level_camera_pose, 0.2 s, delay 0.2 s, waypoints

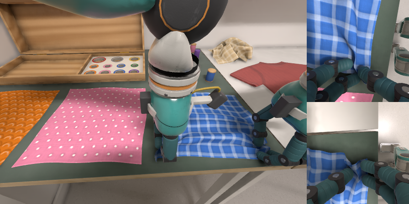R 224 248 139, 1 100 1, 5 1 -100, 10, tips 0 -15 145, 12 12 146, -12 13 146. L 23 246 143, -1 100 0, 6 0 -100, 1, tips 0 9 144, 12 -15 145, -12 -3 146. Base. Head -3 42. Camera 265, 0 67 74, 100 0 0
R556562285501600501505501400010t500500500i500500500m500500500 L506561286499600500506500400001t500500500i500500500m500500500 B500500500 E500500

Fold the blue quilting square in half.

R556562284501600500505500400010t500501501i500501500m500503502 L506562286500600501506501400000t500496498m500504498 B499500500
